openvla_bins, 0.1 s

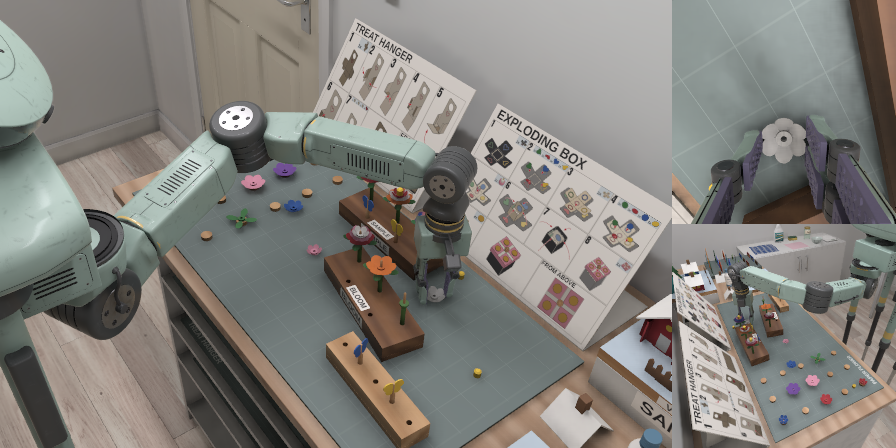R 175 112 1298, -1 76 65, -99 6 -8, 34. Base. Camera 955, 1 -76 -65

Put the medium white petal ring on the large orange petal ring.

128 128 128 128 128 128 69 128 128 128
